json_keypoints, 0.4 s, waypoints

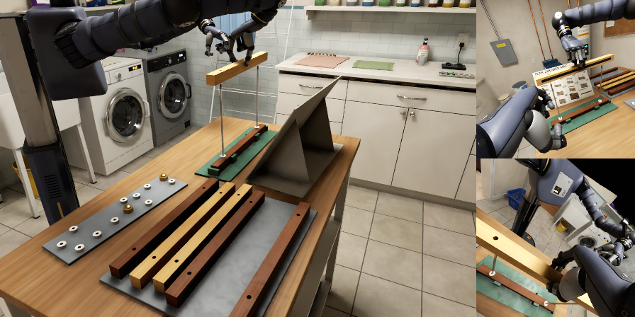R 536 -290 328, 0 0 -100, -62 79 0, 22, tips 15 28 124, 24 65 126, 6 65 125, -9 40 59, -21 38 54. L 556 -28 304, -25 -45 -85, -55 79 -26, 19, tips 17 -23 106, 17 -71 108, 6 -43 74, -10 -40 66, -21 -39 60. Base. Camera 52 -1296 550, 38 81 -46, 90 -43 -1
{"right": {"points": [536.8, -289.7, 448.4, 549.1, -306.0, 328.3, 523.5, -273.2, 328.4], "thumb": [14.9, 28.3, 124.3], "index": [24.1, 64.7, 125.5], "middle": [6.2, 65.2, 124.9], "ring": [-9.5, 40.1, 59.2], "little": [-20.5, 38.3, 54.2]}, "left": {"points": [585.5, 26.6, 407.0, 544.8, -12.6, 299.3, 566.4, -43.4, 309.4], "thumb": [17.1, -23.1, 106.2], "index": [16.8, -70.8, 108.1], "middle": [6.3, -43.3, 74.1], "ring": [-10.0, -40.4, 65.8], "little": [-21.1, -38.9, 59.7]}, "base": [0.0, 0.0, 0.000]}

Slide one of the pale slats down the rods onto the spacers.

{"right": {"points": [536.5, -288.2, 447.4, 544.4, -298.6, 327.3, 527.8, -277.4, 327.4], "thumb": [20.1, 67.1, 105.6], "index": [20.9, 43.8, 117.6], "middle": [5.3, 47.3, 116.9], "ring": [-9.6, 40.3, 59.3], "little": [-20.0, 38.2, 54.4]}, "left": {"points": [585.4, 27.1, 407.1, 544.5, -11.9, 299.3, 566.4, -43.1, 309.6], "thumb": [17.1, -23.0, 106.2], "index": [16.8, -70.9, 108.1], "middle": [6.3, -43.6, 73.5], "ring": [-10.0, -40.5, 65.8], "little": [-20.9, -38.9, 59.8]}}
